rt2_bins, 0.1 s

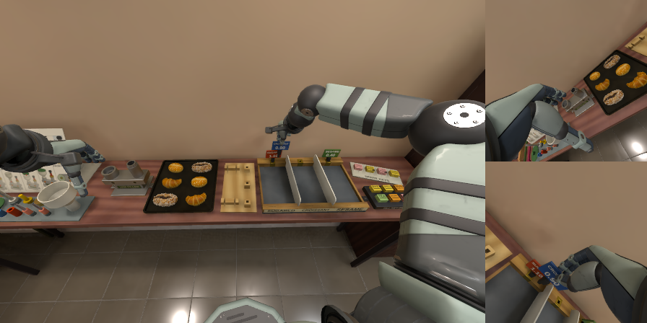R 606 -278 156, 1 -1 -100, 98 -21 1, 0, tips 13 33 104, 20 43 105, 5 43 105, -8 36 46. L 457 250 280, 0 1 -100, -100 0 0, 81, tips 13 10 103, 18 -89 104, 3 -89 105, -11 -90 102. Base. Camera 133 -19 581, 68 -16 -71, -23 -97 0

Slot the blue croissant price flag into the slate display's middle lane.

0 127 109 125 128 128 129 255 128 128 128 128 128 128 128 128 128 128 128 128 128 128 128 128 128 128 0 128 128 128 128 128 128 128 128 128 128 128 128 128 128 128
